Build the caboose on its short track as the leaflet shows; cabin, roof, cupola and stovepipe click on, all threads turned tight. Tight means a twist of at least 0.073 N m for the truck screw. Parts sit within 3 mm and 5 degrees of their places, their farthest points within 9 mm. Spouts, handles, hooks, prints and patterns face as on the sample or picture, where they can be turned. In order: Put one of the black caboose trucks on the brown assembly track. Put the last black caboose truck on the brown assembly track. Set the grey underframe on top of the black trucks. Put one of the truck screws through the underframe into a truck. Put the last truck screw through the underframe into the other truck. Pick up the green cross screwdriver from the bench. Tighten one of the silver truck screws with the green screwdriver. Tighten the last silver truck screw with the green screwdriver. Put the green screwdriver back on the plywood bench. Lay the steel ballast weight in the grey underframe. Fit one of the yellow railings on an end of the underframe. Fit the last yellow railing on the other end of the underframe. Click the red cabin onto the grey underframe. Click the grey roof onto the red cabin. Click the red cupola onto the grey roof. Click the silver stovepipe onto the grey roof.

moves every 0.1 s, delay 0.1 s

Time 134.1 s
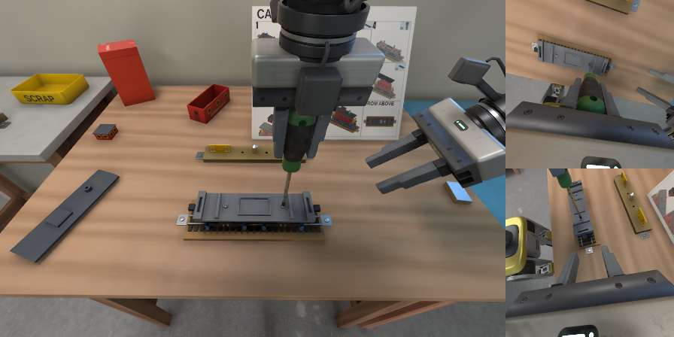C548 R543565308429571504505500600043e613565254 L509549305500600500598500480032e444471283 E500548

L499504500499558500500
L499504499499558500500
L499504499499558500500
L499504499499558500500e492518517
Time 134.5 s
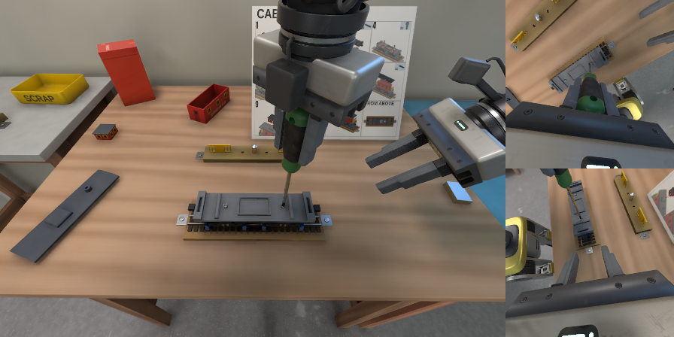C548 R543565308429571504505500600043e613565254 L509549305500600501551501414032e440478291 E500548

L499504499499558500500e494518515
L499504499499558500500e495519515
L499504500498558501500e496520515
L499504500498558501500e497520514
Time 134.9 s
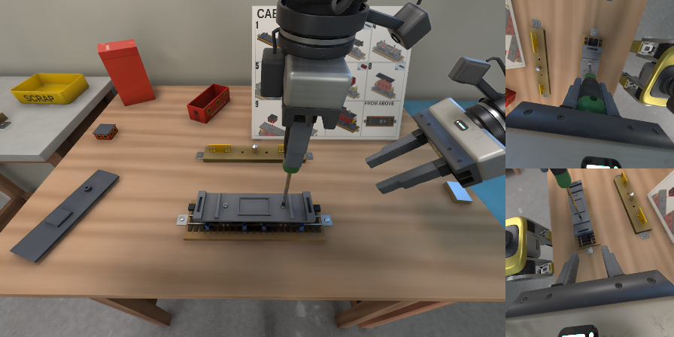C548 R543565308429571504505500600043e613565254 L509549305500600501470501405032e438485296 E500548

L499504500498558501500e497520513
L499504499499559501500e498519512
L499504499499559501500e499518511
L499504500499558501500e499518510
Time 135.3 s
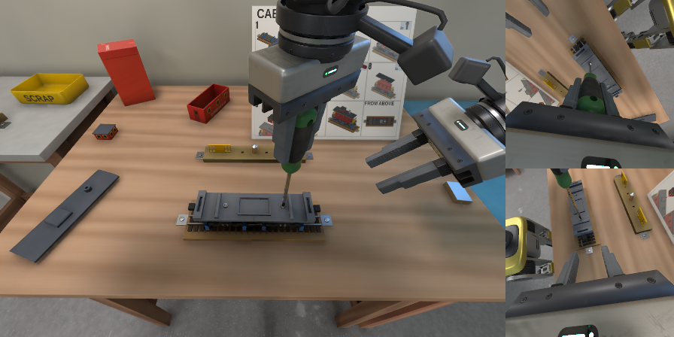C548 R543565308429571504505500600043e613565254 L509549305500600502409501459032e436492301 E500548

L499504500498558501500e500518509
L499504500499558502500e501517508
L499504500499559502500e501517508
L499504500499559502500e501515507
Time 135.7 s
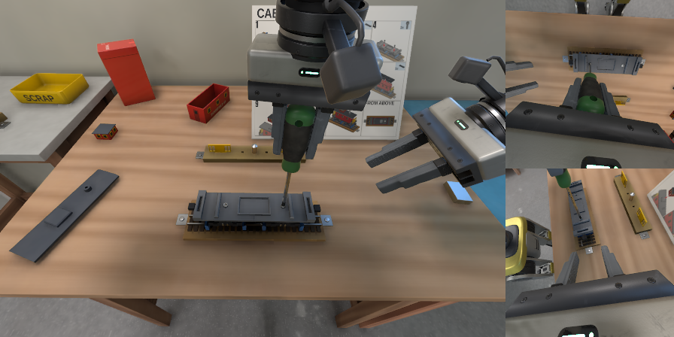C548 R543565308429571504505500600043e613565254 L509549305501600501405500530032e436496303 E500548

L499504500499559502500
L499504500500557501500
L498504500500547501500
L498504500500534501500
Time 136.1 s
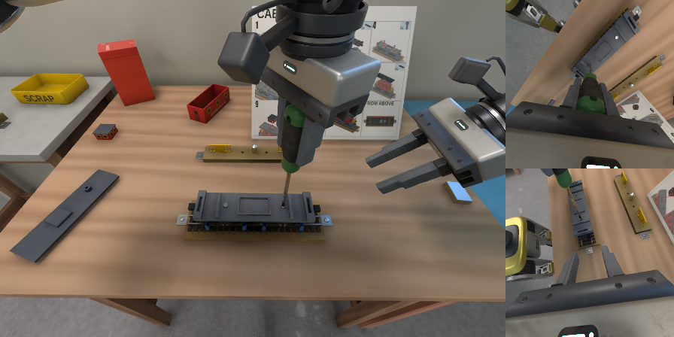C548 R543565308429571504505500600043e613565254 L509549305501600501457500590032e437503306 E500548

L499503500500515502500
L499501500500500502500
L499498500500496501500
L498494500500497501500
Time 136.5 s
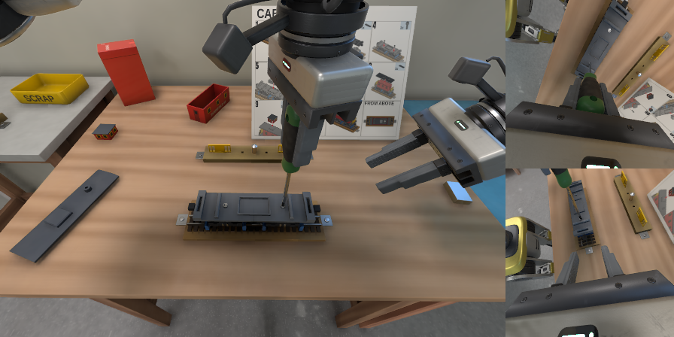C548 R543565308429571504505500600043e613565254 L509549305501600501472500596032e437504306 E500548

L499491500500497501500
L500490500500496501500
hold
hold
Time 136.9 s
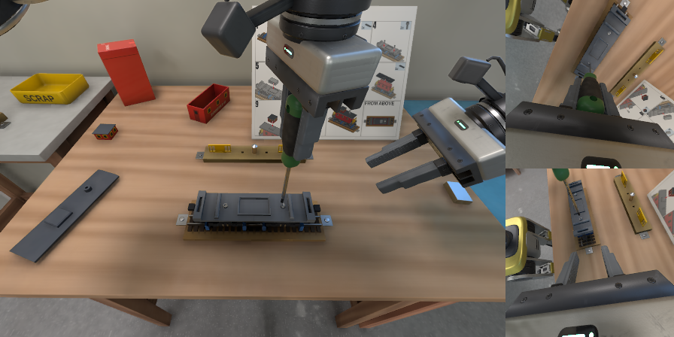C548 R543565308429571504505500600043e613565254 L509546305500600501467499595032e437503306 E500548

L500500500
hold
L500499500500499500500
R498499501497502500500 L500498500500494500500
R496497503494505500500 L500496500500486500500
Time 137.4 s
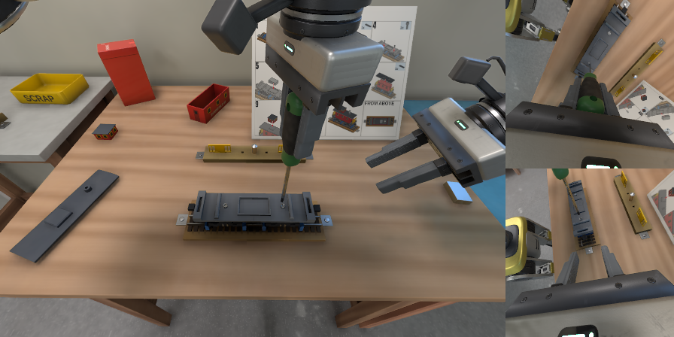C548 R543565308429571503506502600043e613565254 L509545305500600501464499593032e438502306 E500548

R493495507489511500500 L500494501501474499500e498488495
R490493510484515499500 L500492502502464498500
R488491511480518499500 L499492505504458497500
R487490511479519499500 L498495509507455495500
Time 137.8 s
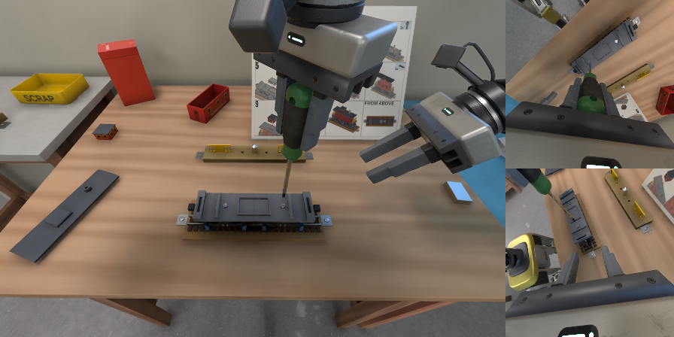C548 R539562312430572501526523594043e611562262 L509543306501600504425498566032e436497303 E500548

R487490512479520500500 L497498512510454493500
R487490512479520500500 L497500513511454491500e490483490
R487491511479520499500 L498502514511455488500
R487491511479519499500 L497503514510455486500
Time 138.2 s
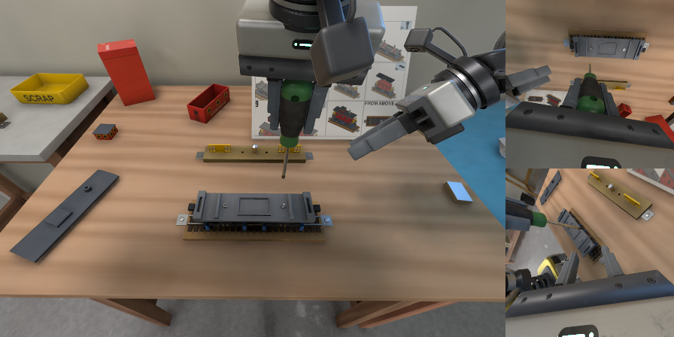C548 R534558317431572499551549571043e608560271 L508543312506597522400505505032e432490300 E500548

R486490511480519500500 L497503513509455483500
R487490512479520500500 L497503514509456481500
R487490512479520499500 L498504513509457480500
R487490511479520499500 L498504514508457478500
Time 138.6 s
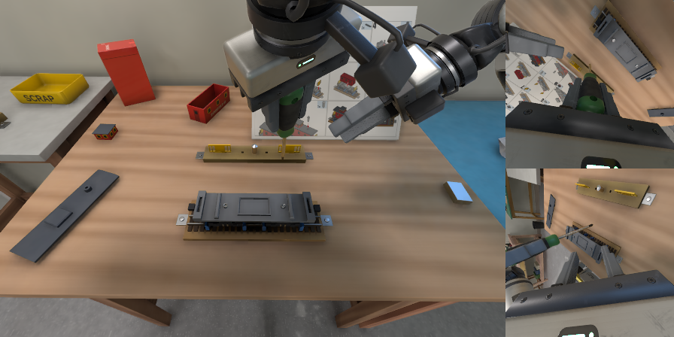C548 R528554322431572496566566536043e603557280 L507544318511591540422533447032e429487297 E500548

R487490511479520499500 L497504514507458475500e495493494
R486490512479520500500 L497503513507460473500
R486490512480519500500 L497503512507462471500
R487490511479519499503 L497503512506462470500
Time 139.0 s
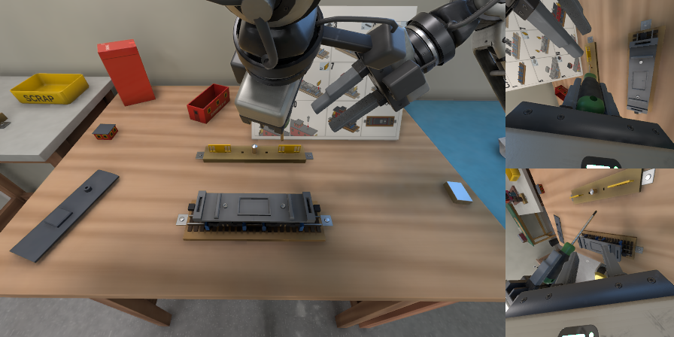C548 R522549327430571494571570495043e599554287 L505546323516580557481560422032e427485295 E500548

R487490511479520499500e487494514 L497503512504463468500
R487490512479520500500 L498503510502465467500
R487491512480519500500 L498502508500468468500
R488491510482517499500 L499501506499471470500
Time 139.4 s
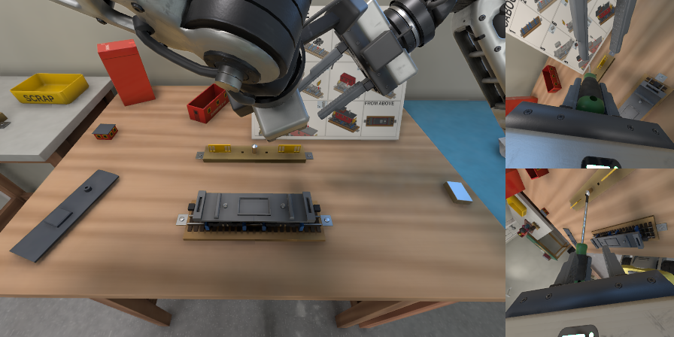C548 R517546331429570493566563458046e594551291 L505547327518571568541557429032e426487296 E500548

R491493507487513499500 L499501504499478477500
R494495505492508500500 L499501503500486485500
R497498503496504500500 L500500501500493492500
hold
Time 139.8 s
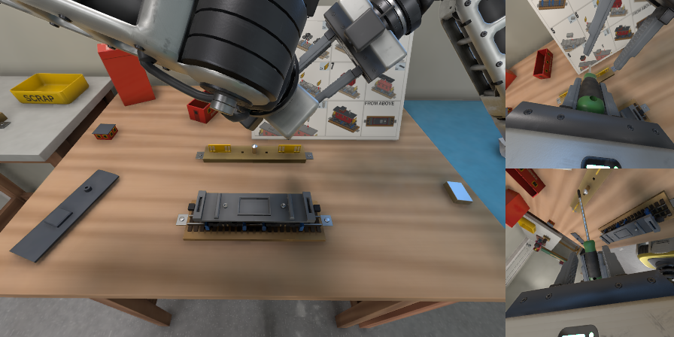C548 R513543334428569492557553438046e591548295 L504547329519566573574539445032e425492299 E500548

R501500500500500500500
hold
R500501500
R495505499
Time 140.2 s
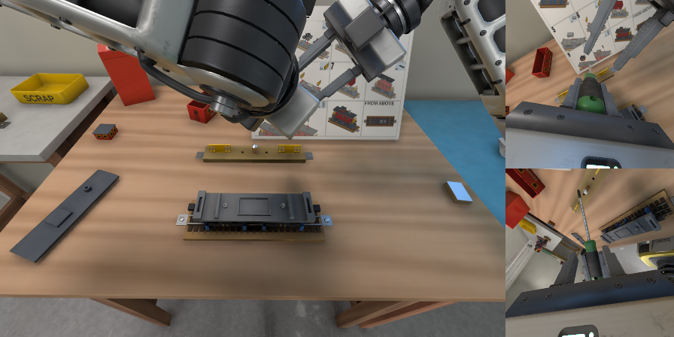C548 R514543334428569492557553437046e591548295 L504547329519566573575538445032e425492299 E500548

R489510498500500500495
R483516497
R480519497500500500496
R482517498
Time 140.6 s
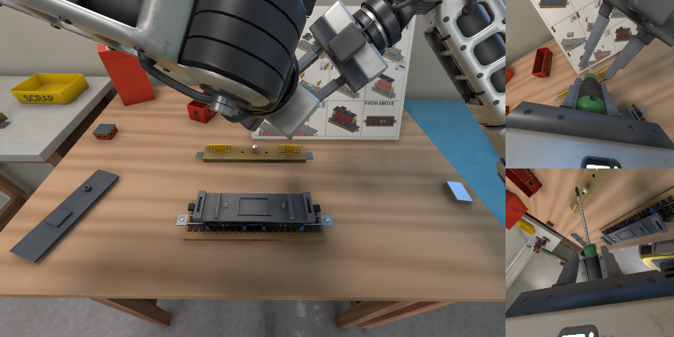C548 R507549333428569492557553437039e589552295 L504547329519566572574538445032e425492299 E500548

R488511499
R494506499
hold
hold
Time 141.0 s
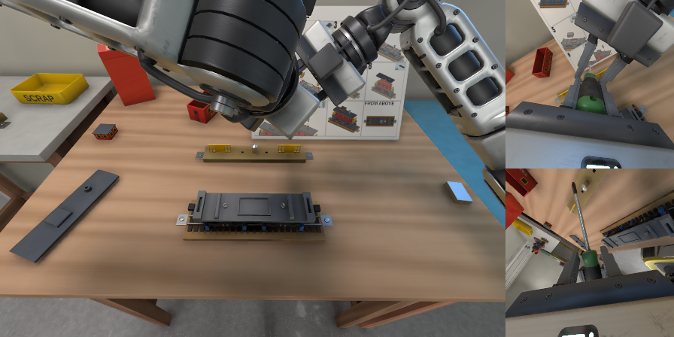C548 R504552333428569492557553437039e587553295 L504547329519566572574538445032e425492299 E500548

R500500500500500500495
hold
R500500500500500500495
hold
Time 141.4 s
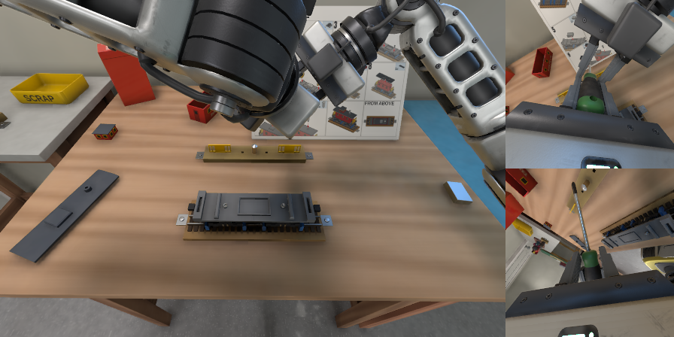C548 R504552333428569492557553437029e587553295 L504547329519566572574538445032e425492299 E500548

R500500500500500500495
hold
R500500500500500500495
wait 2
L500500500500500500519
hold
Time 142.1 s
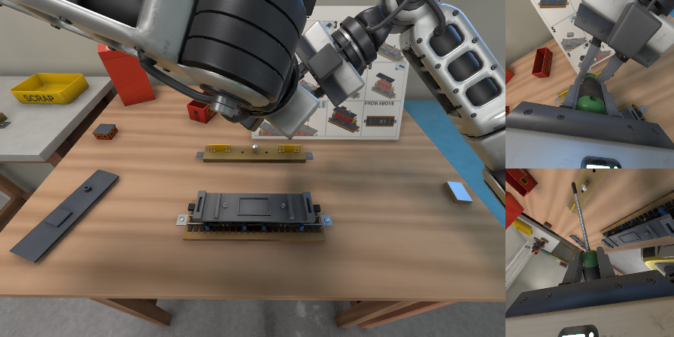C548 R504552333428569492557553437027e587553295 L504547329519566572574538445032e425492299 E500548

hold
R500499500
L499498498
L498495494
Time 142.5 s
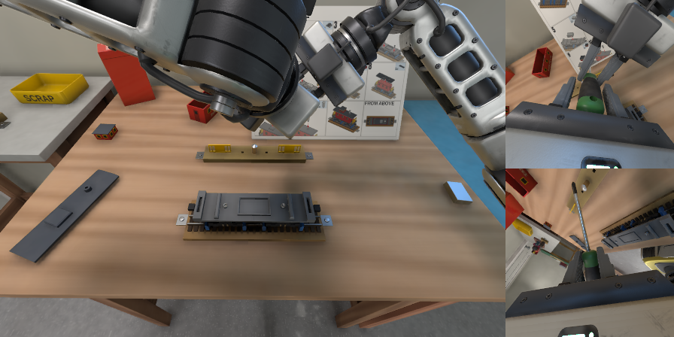C548 R504552333428569492557553437027e587553295 L504547329519566572574538445051e425492299 E500548

L496488487
L494480478e496484488
L490476471499502500500e488482484
L483478468497505501500
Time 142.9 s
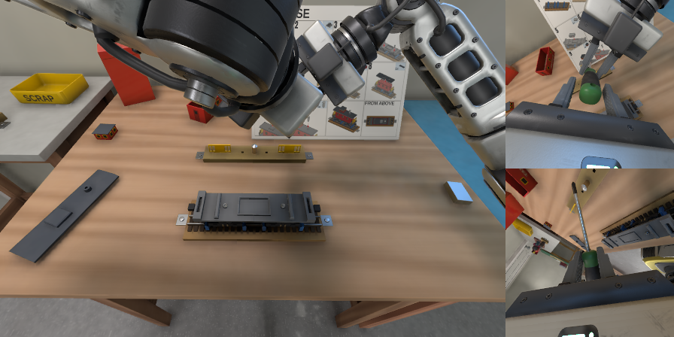C548 R504552333428569492557553437027e587553295 L502541322519566572574538445051e423488296 E500548

R504502499501499499500 L473491474494509502500
R509505498503498497500 L463512486490515502500
R520510496505494493500 L456526494487520502500
R533517493509489489500 L454531496487522502500
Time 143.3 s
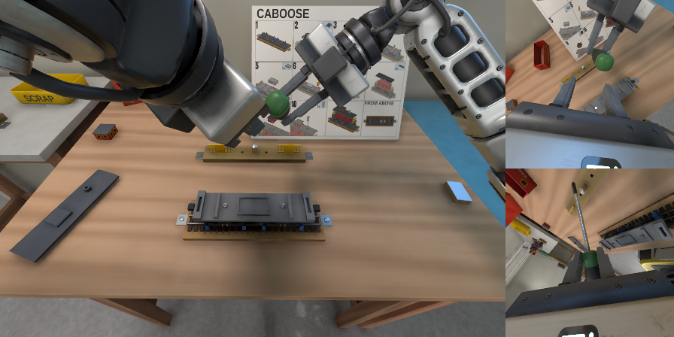C548 R508554332432573492562552442027e590553294 L487542313531576557560532426051e398495288 E500548

R545522489512486485500 L455530496487521503500e439544464
R553525488514484483500 L455530495487521503500
R556526488514483482500 L454529496487521503500
R556527488514483482500 L453530496487522503500
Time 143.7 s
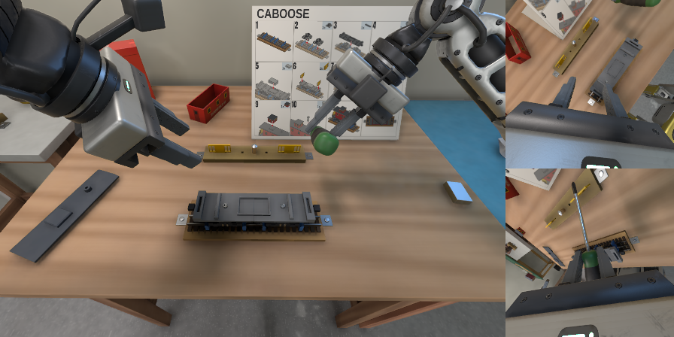C548 R526563328449586494582546465027e598551288 L470553311542584534536519409051e379509276 E500548

R556526489514483482500 L456527496489521503500
R556526489514483482500 L461524496490518502500
R555525490514483482500 L470518497492514502500
R554525490514483482500 L480512498495510502500
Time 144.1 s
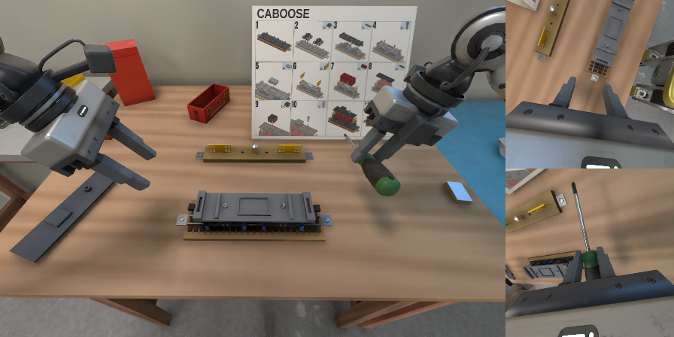C548 R553576322477597506597523499027e613548271 L451565310545589505507502400051e370522262 E500548

R549526492513484484500 L489507499497506501500
R542528493512487486500
R529529495508491490500 L499500500
R513528497
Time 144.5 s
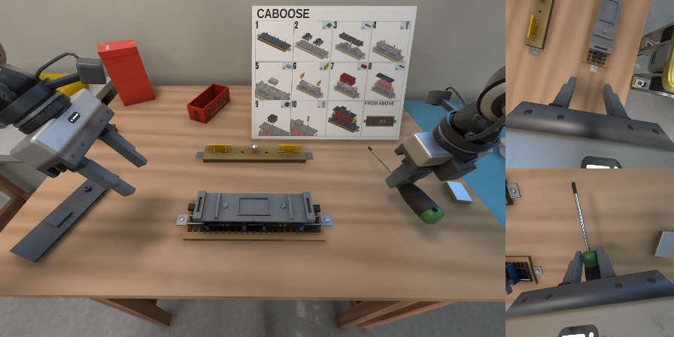C548 R571588319495598520598501520027e621542255 L448567309545590500502500400051e369523262 E500548

R503523500501499499500
R500515501
R500508500
hold
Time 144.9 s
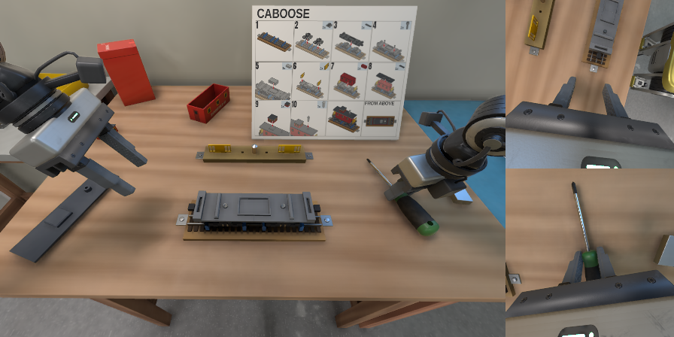C548 R572595319496598521598500521027e621543253 L448567309544590501502500400051e369523262 E500548

hold
hold
R500501499499500500510
hold
hold
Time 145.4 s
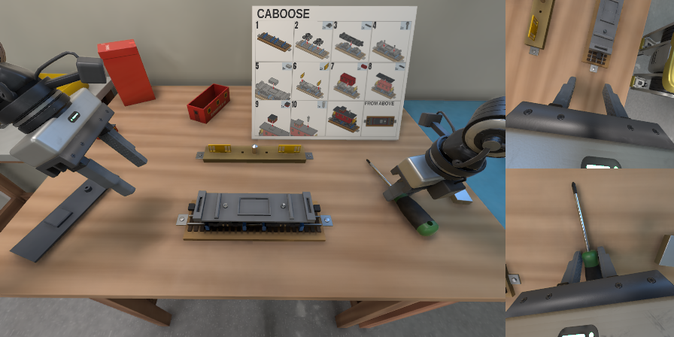C548 R572595319496598520598500521037e621543253 L448567309544590501502500400051e369523262 E500548

hold
R500497501
R500492501
R501483500
R505473500501501500500
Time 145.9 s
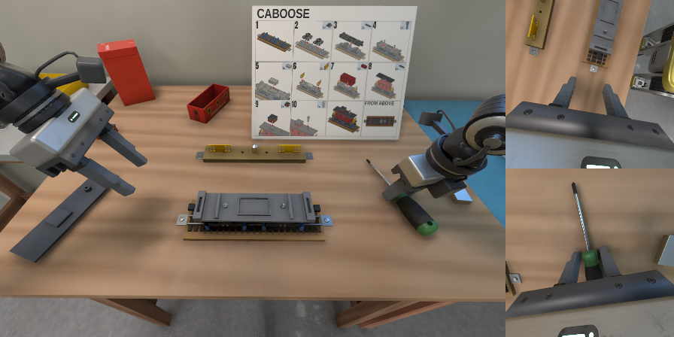C548 R572593319496598520598500521037e621543254 L448567309544590501502500400051e369523262 E500548

R517471501503505500503
R534478503506511500500
R547490504508514501503
R552502504509515501500
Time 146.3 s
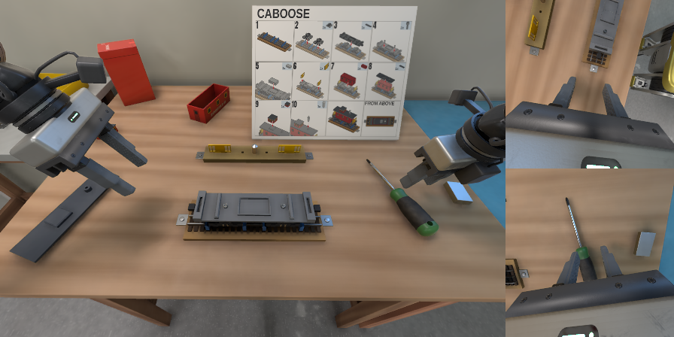C548 R582583320498596526599499510043e624533244 L448567309544590501502500400051e370523262 E500548

R550507504509515500500
R544507503508513500500
R534505502506510500503
R523504501504507500500
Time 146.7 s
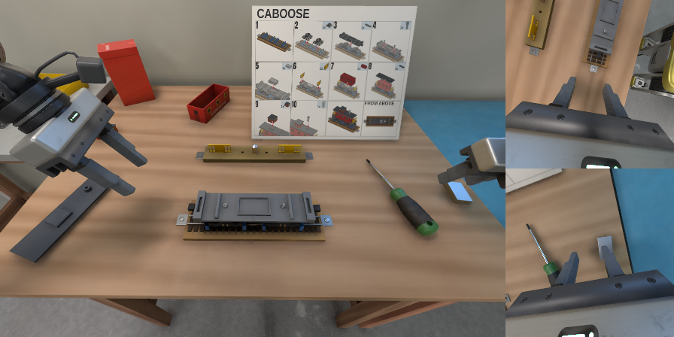C548 R602585321504593537600500490046e624521233 L448567309544590501502500400051e369523262 E500548

R513503501
R505501501501501500500
hold
hold
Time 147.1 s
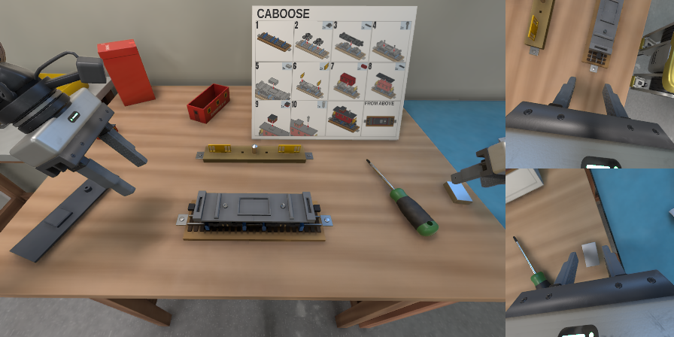C548 R606586322505591540599500486046e624520232 L448567309544590501502500400051e369523262 E500548

hold
R499505500
R498510499500500500495
R498514499
R499515500
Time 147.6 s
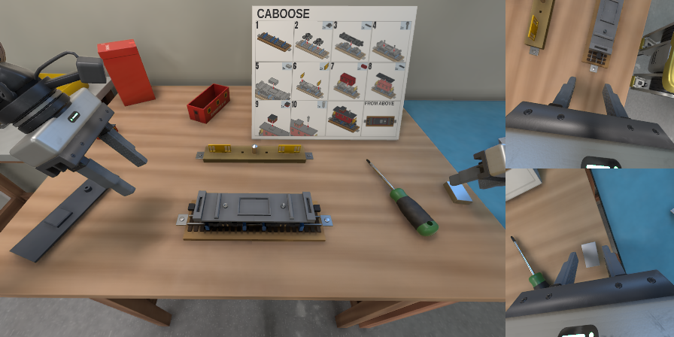C548 R606589321506591540599500486041e624520233 L448567309544590501502500400051e369523262 E500548

R500514501
R500511500
R500506500
hold
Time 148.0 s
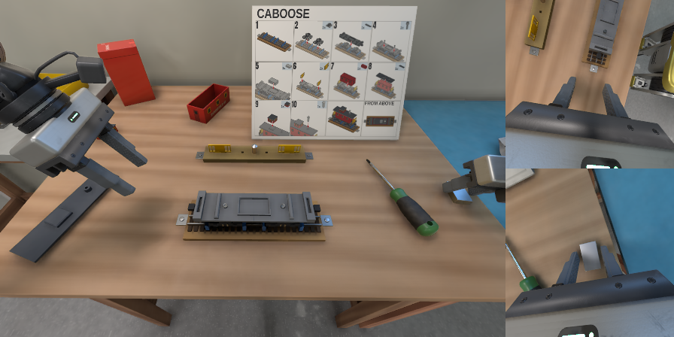C548 R606594322506592540599500486041e625522234 L448567309544590501502500400051e369523262 E500548

hold
hold
R500499500500500499497
hold
R500500500
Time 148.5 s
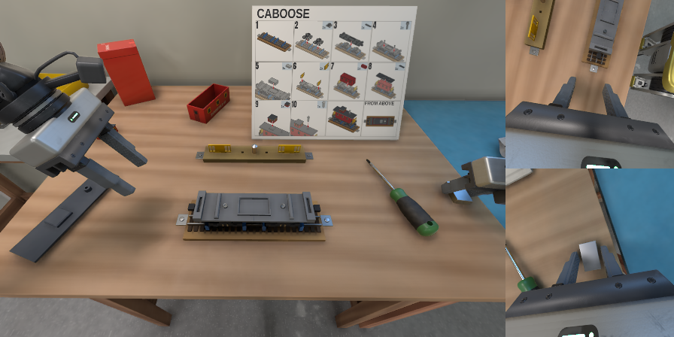C548 R606594322506591540599500486041e625522234 L448567309544590501502500400051e369523262 E500548

hold
hold
hold
R500500500500500501497
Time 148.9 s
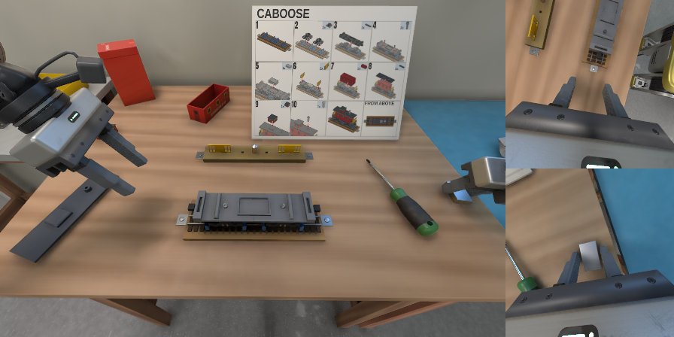C548 R606594322506591540599499486038e625522234 L448567309544590501502500400051e369523262 E500548

hold
R500500500500500500497
hold
R500500500500500500497
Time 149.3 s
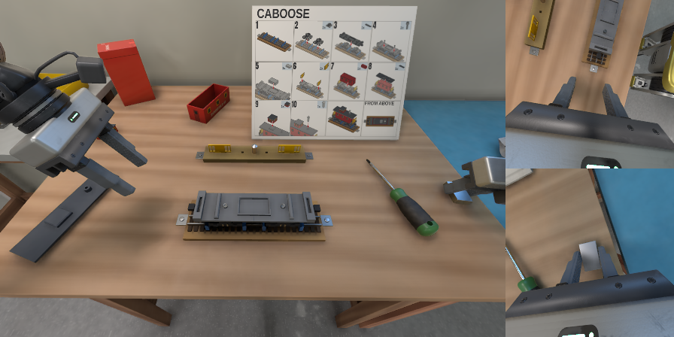C548 R606594322506591540599500486032e625522234 L448567309544590501502500400051e369523262 E500548

hold
R500500500500500500497
hold
R500496500
R500491500
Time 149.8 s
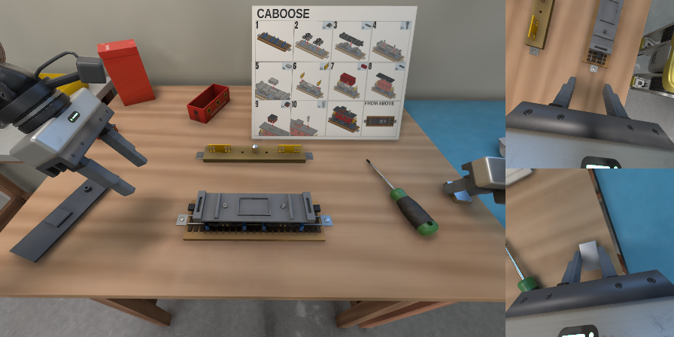C548 R606594321506592540599500486030e625522234 L448567309544590501502500400051e369523262 E500548

R495482500501497500500
R484475498500493500500
R469475496500487500500
R454481494500480500500
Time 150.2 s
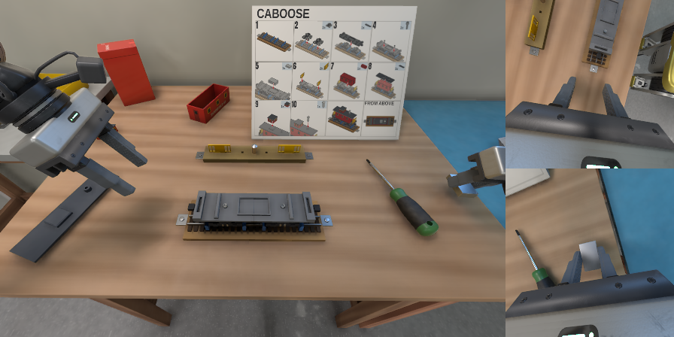C548 R601586321503591540600500493030e624520233 L448567309544590501502500400051e369523262 E500548

R444487493500476500500
R440491493500474500500
R440492492500474500500
R440492492500474500500
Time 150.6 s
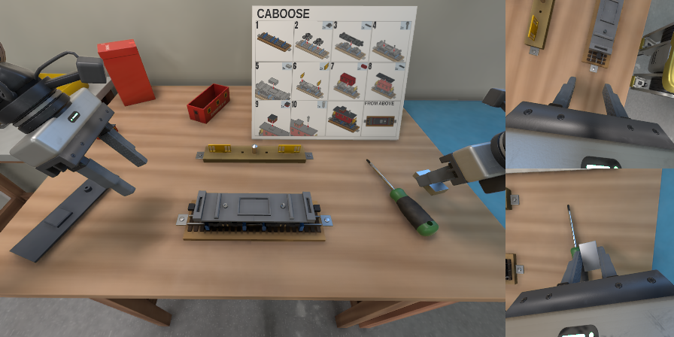C548 R578581318489591539596500528030e625524236 L448567309544590501502500400051e369523262 E500548

R440491492500474500500
R441491492499474500500e490537543
R441492491499474500500
R441492491500474500500
